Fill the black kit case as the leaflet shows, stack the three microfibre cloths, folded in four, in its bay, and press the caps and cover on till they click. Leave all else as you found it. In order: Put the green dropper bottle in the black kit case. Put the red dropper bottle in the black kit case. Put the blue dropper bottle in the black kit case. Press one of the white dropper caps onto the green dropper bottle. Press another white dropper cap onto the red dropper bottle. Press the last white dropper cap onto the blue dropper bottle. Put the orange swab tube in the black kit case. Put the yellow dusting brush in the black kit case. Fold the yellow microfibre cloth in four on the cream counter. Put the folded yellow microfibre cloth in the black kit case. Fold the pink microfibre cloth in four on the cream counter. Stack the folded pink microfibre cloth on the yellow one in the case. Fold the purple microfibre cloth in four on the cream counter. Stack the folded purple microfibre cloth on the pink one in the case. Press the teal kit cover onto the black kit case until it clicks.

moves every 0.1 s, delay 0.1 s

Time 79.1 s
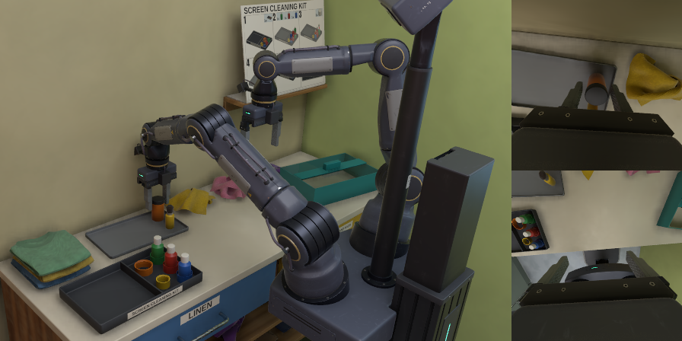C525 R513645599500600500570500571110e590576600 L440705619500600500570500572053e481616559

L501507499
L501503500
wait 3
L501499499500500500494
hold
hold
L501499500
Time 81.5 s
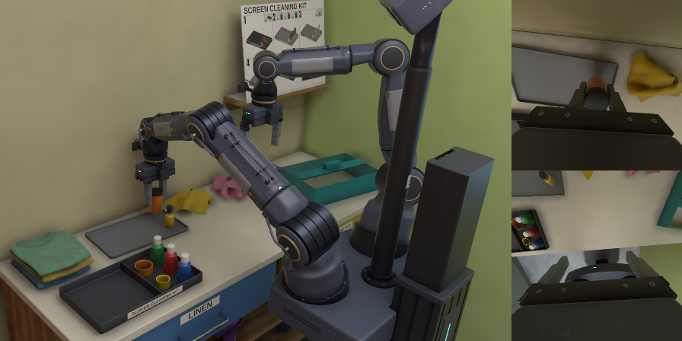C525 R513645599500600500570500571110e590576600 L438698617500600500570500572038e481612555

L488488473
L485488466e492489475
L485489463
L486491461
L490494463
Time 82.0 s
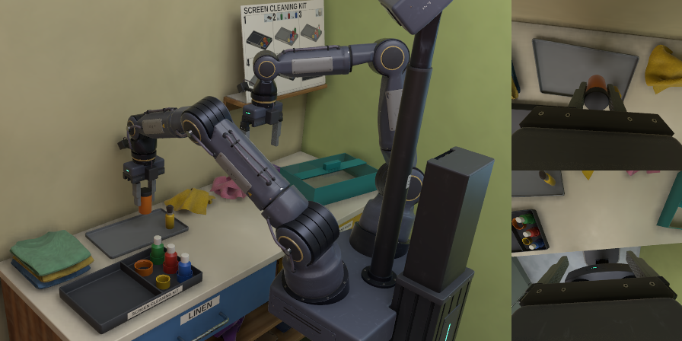C525 R512645599500600500570500571110e590576600 L431693601500600500570500572038e479606543

L494496467
L497498469
L500499469
L502499468
L503499466
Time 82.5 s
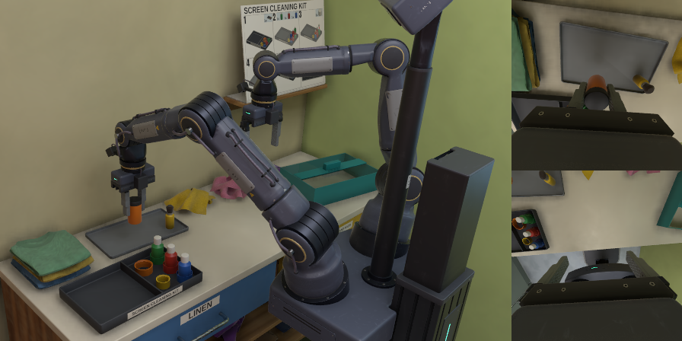C525 R512645599500600500570500571110e590576600 L429692583500600500570500572038e480599531

L505499465
L506499466
L507499467
L508500470
L509500472
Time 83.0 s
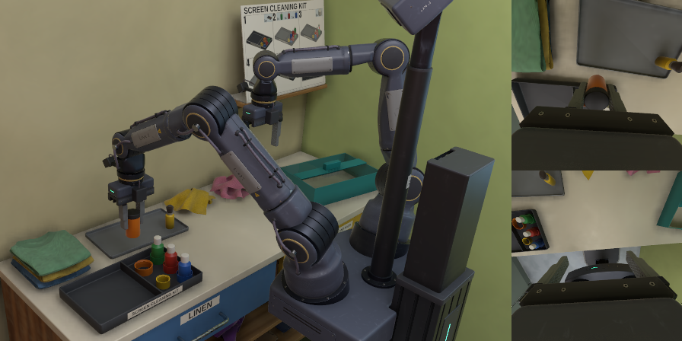C525 R512645599500600500570500571110e590576600 L431692566500600500570500572038e484593520

L510500476
L511500479
L511501482
L511503486
L511507488
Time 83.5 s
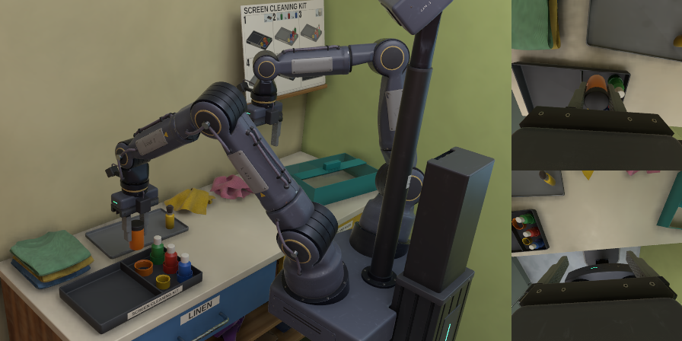C525 R512645599500600500570500571110e590576600 L436693555500600500570500572038e488589514

L511510489
L509512491
L507512493
L505511496
L503510498
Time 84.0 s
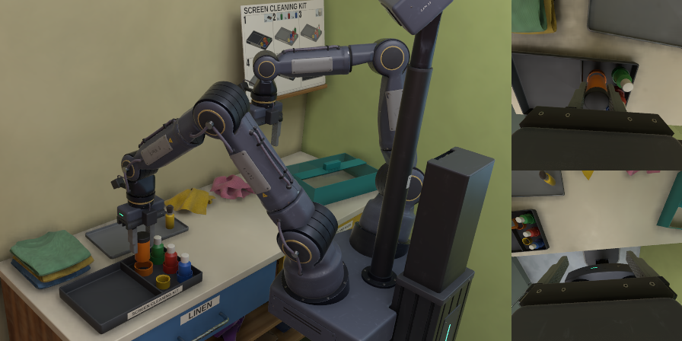C525 R512645599500600500570500571110e590576600 L441699550500600500570500572038e488590513

L501509500
L501509500
L501509500
L502508500
L502507500
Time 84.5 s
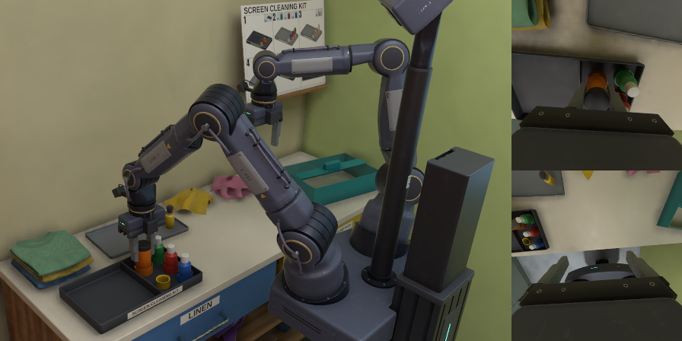C525 R512645599500600500570500571110e590576600 L441704550500600500570500572038e485591515

L501506500
L501504500
L501503500
hold
hold
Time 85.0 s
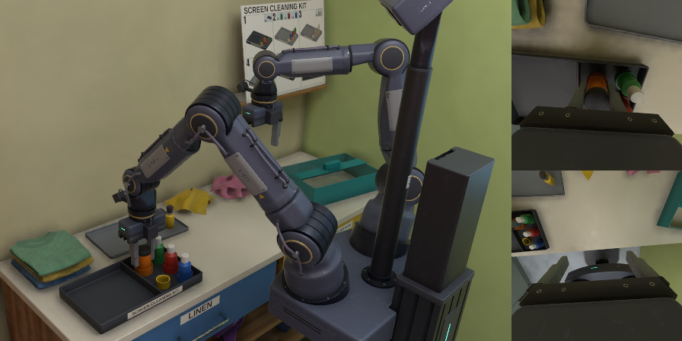C525 R512645599500600500570500571110e590576600 L441707550500600500570500572038e484592515

hold
hold
hold
L501499500500500500510
L501499500500500500509
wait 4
L501498500
L501494500
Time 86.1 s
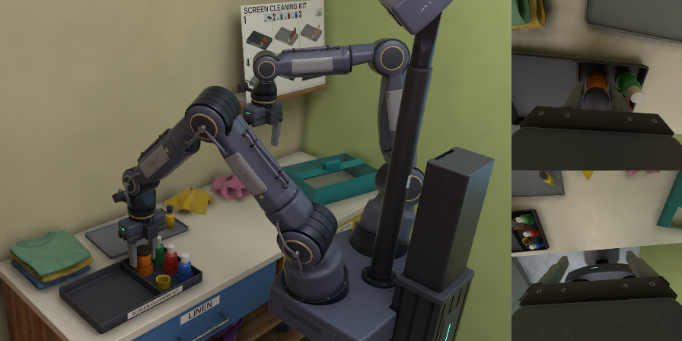C525 R512645599500600500570500571110e590576600 L441707550500600500570500572047e484592515

L501488500
L502480500
L501475500
L501476500
L501479501500500500493
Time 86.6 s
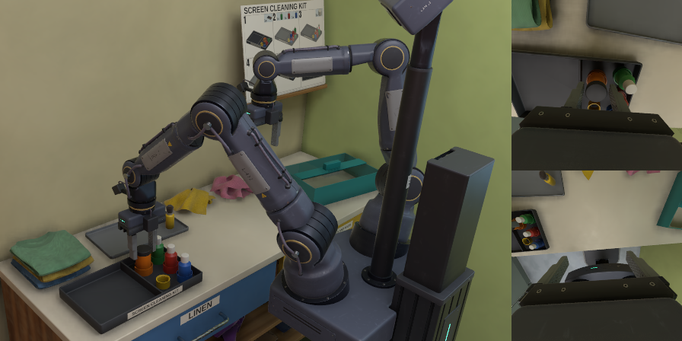C525 R512645599500600500570500571110e590576600 L441698550500600500570500572047e489589512

L502484506
L502488513
L504492523
L506493531
L507493537
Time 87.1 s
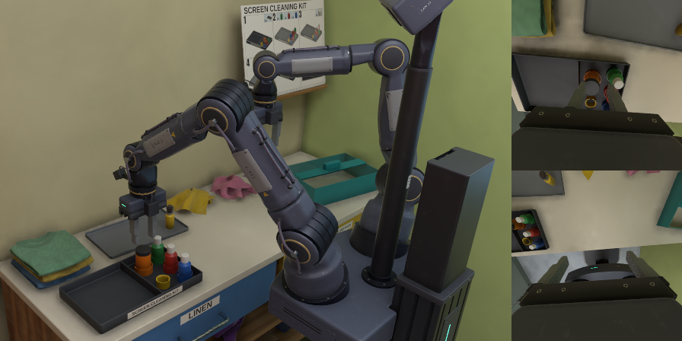C525 R512645599500600500570500571110e590576600 L441692557500600500570500572040e490588515

L508494541
L508496539
L508497537
L508499535
L508500534
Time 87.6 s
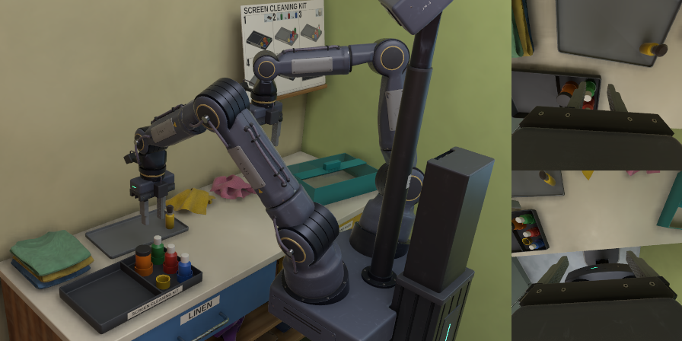C525 R512645599500600500570500571110e590576600 L444690577500600500570500572040e487591526

L509502534
L509503536
L509504535
L509504534
L509505530
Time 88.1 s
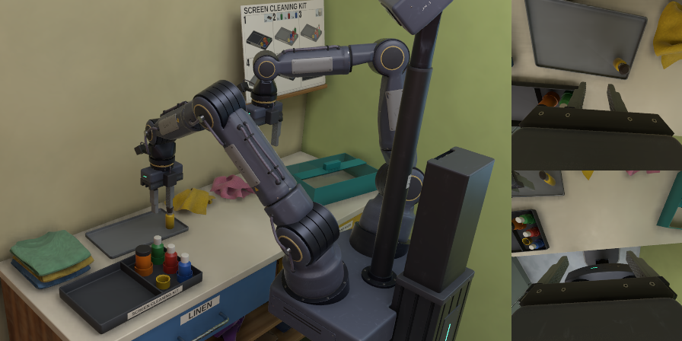C525 R512645599500600500570500571110e590576600 L448692595500600499570500572040e486596539

L508506525
L506507518
L504508513
L502510507
L501512503
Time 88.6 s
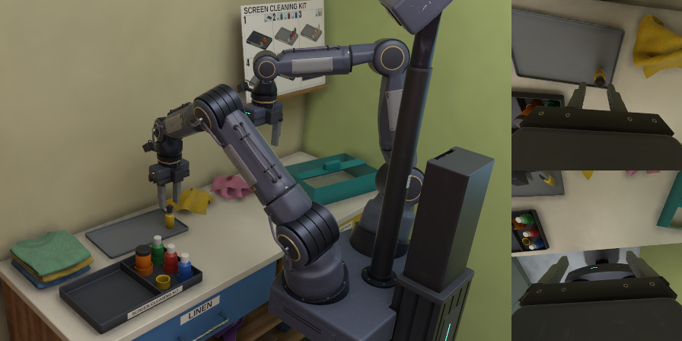C525 R513645599500600500570500571110e590576600 L451696606500600500570500572040e485601546

L500515501
L500518501
L501519500
L501517500
L501513500
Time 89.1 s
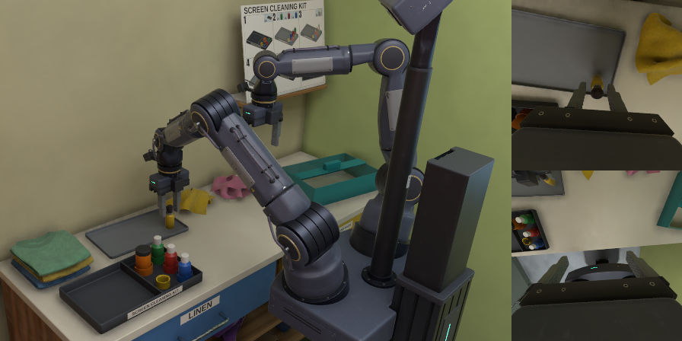C525 R512645599500600500570500571110e590576600 L451704607500600500570500572040e483605549

L501509500
L501504500
hold
hold
L501499500500500500494
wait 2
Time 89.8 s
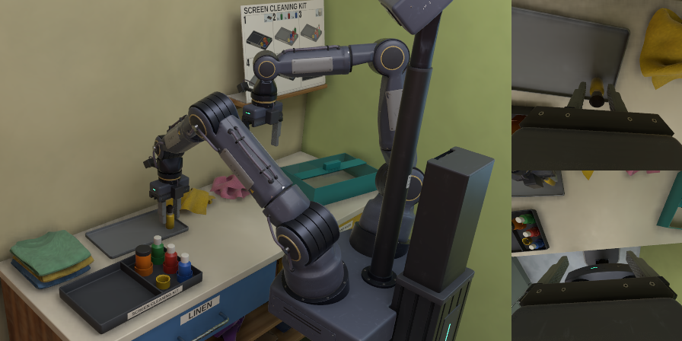C525 R513645599500600500570500571110e590576600 L451708607500600500570500572040e483606550

hold
L501499499500500501494
hold
L501499500500500500494
hold
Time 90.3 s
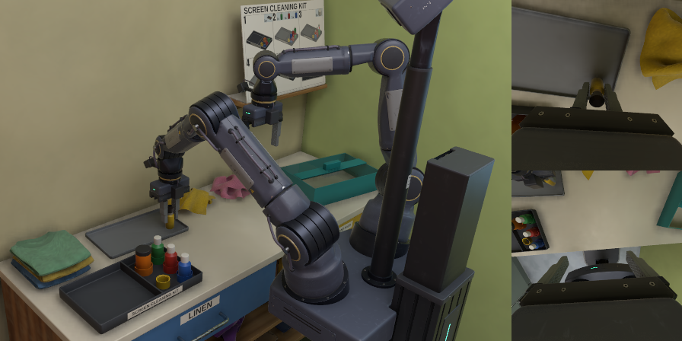C525 R513645599500600500570500571110e590576600 L451708607499600500570501572025e483606550

L501499500500500500494
hold
L501498499500500500494
L501495499
L501491498
L501485497
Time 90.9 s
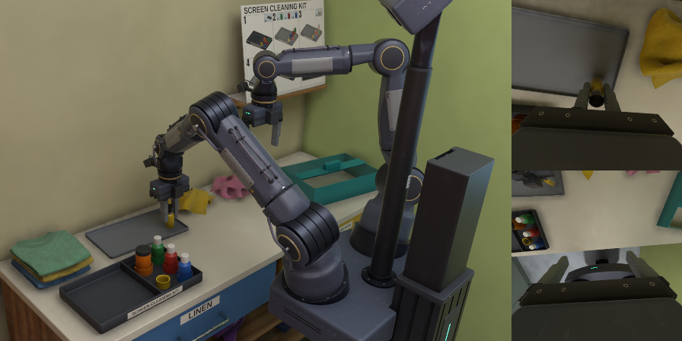C525 R512645599500600500570500571110e590576600 L451706607500600500570500572025e483605549

L501480496
L501478495
L502479494
L502480489
L502481483
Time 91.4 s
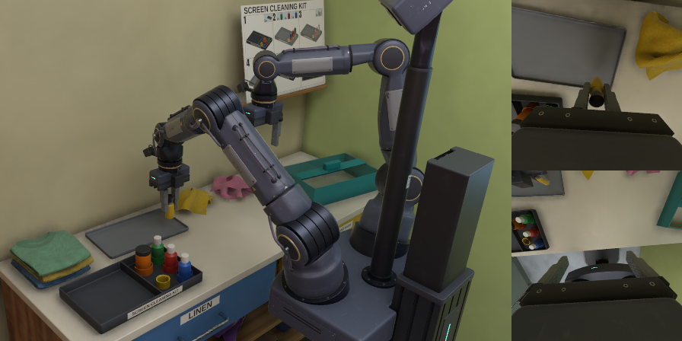C525 R513645599500600500570500571110e590576600 L451696604500600500570500572025e486599545

L502481474
L502481467e504484470
L502482462
L502484459
L503488460
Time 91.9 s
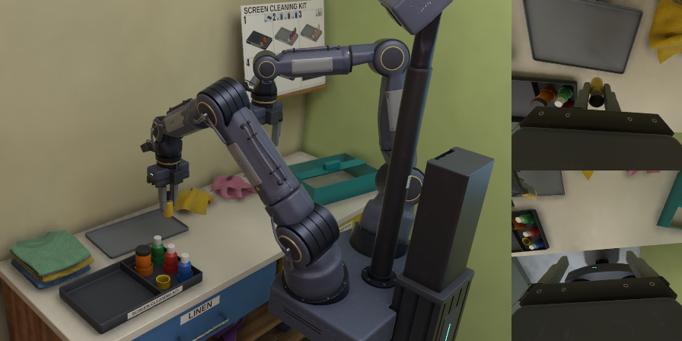C525 R512645599500600500570500571110e590576600 L452687587500600500570500572025e489590529

L503492462
L502496464
L502498465
L503499465
L503499463
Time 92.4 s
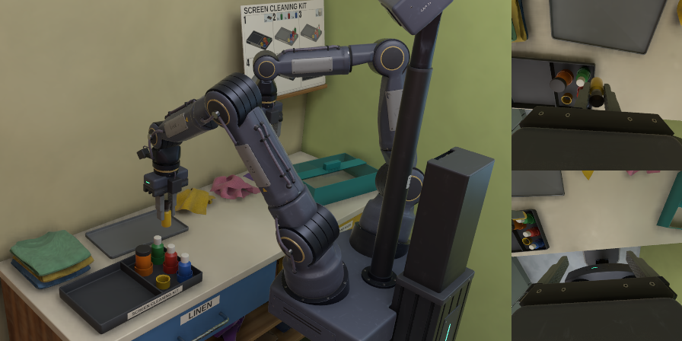C525 R512645599500600500570500571110e590576600 L453685567500600500570500572025e495585516

L503500463
L503500462
L503500465
L503499467
L502500471
